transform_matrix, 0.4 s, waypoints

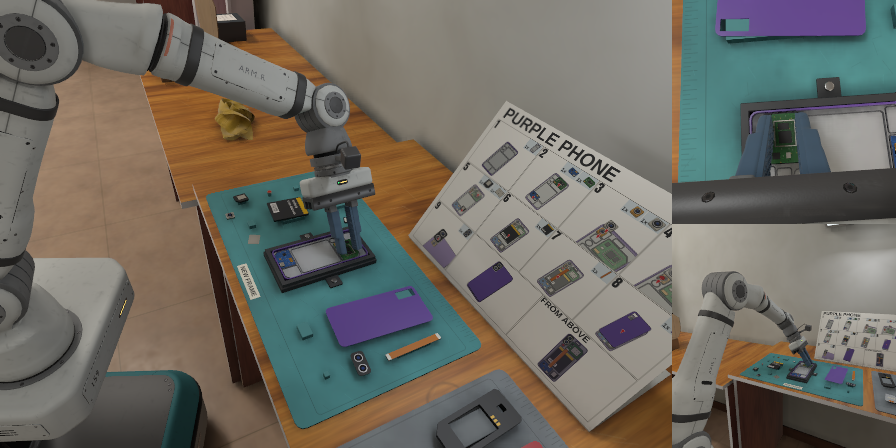R 615 55 33, 21 -51 -83, -92 -38 0, 18. Base. Camera 529 -441 513, 9 75 -66, 100 -7 6
matrix: 0.318 -0.924 0.213 0.615 -0.768 -0.383 -0.513 0.055 0.556 -0.001 -0.831 0.033; gripper: 0.018
base: 0.000 0.000 0.000

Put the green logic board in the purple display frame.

matrix: 0.318 -0.924 0.214 0.616 -0.769 -0.383 -0.512 0.055 0.555 -0.002 -0.832 0.030; gripper: 0.016
